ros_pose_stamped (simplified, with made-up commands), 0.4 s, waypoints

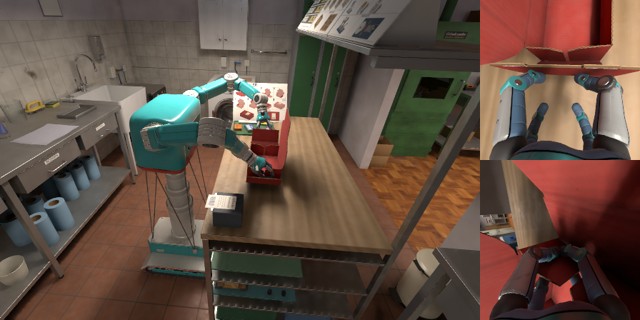R 559 -169 35, 75 6 -66, -54 62 -56, 2, tips 0 -7 122, 6 0 123, 0 8 123, -6 0 122. L 522 168 101, 19 -55 -82, -72 -64 26, 61, tips 0 37 123, 38 0 123, 0 -37 123, -38 0 123. Base. Camera 479 -1111 688, -7 85 -52, 100 10 3
right_pose: {position: {x: 0.5592, y: -0.1691, z: 0.0355}, orientation: {x: -0.405, y: 0.816, z: -0.155, w: 0.381}}
right_gripper: {position: 0.0020}
right_thumb: {thumb_x: 0.0000, thumb_y: -0.0072, thumb_z: 0.1216}
right_index: {index_x: 0.0064, index_y: 0.0000, index_z: 0.1228}
right_middle: {middle_x: 0.0000, middle_y: 0.0082, middle_z: 0.1229}
right_ring: {ring_x: -0.0064, ring_y: 0.0000, ring_z: 0.1222}
left_pose: {position: {x: 0.5216, y: 0.1678, z: 0.1013}, orientation: {x: 0.883, y: -0.359, z: 0.201, w: 0.228}}
left_gripper: {position: 0.0610}
left_thumb: {thumb_x: 0.0000, thumb_y: 0.0370, thumb_z: 0.1227}
left_index: {index_x: 0.0375, index_y: 0.0000, index_z: 0.1233}
left_middle: {middle_x: 0.0000, middle_y: -0.0373, middle_z: 0.1233}
left_ring: {ring_x: -0.0378, ring_y: 0.0000, ring_z: 0.1231}
base: {forward: 0.0000, left: 0.0000, turn_left: 0.000}

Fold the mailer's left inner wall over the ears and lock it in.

right_pose: {position: {x: 0.5590, y: -0.1697, z: 0.0259}, orientation: {x: -0.405, y: 0.813, z: -0.158, w: 0.388}}
right_gripper: {position: 0.0000}
right_thumb: {thumb_x: 0.0000, thumb_y: 0.0154, thumb_z: 0.1040}
right_index: {index_x: -0.0276, index_y: 0.0010, index_z: 0.0918}
right_middle: {middle_x: 0.0000, middle_y: -0.0258, middle_z: 0.0919}
right_ring: {ring_x: 0.0256, ring_y: 0.0000, ring_z: 0.0931}
left_pose: {position: {x: 0.5231, y: 0.1125, z: 0.1001}, orientation: {x: 0.902, y: -0.367, z: 0.100, w: 0.204}}
left_gripper: {position: 0.0615}
left_thumb: {thumb_x: 0.0000, thumb_y: 0.0376, thumb_z: 0.1228}
left_middle: {middle_x: 0.0000, middle_y: -0.0374, middle_z: 0.1233}
left_ring: {ring_x: -0.0376, ring_y: 0.0000, ring_z: 0.1230}
